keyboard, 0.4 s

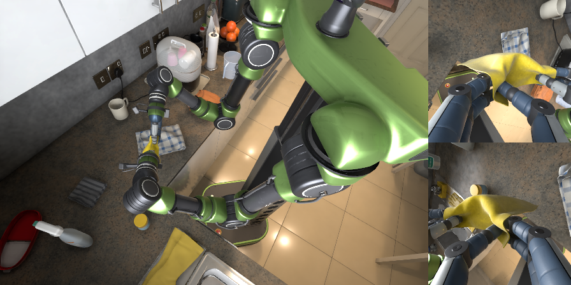R -170 717 456, -10 86 -51, -10 50 86, 0, tips 0 -3 145, 12 3 146, -12 4 147. L -167 716 355, -14 86 49, 4 -49 87, 0, tips 0 4 145, 12 -4 147, -12 -2 147. Base. Camera 1903, 7 84 54, 100 -9 0

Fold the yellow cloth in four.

R> a2 f6 L> a2 f6
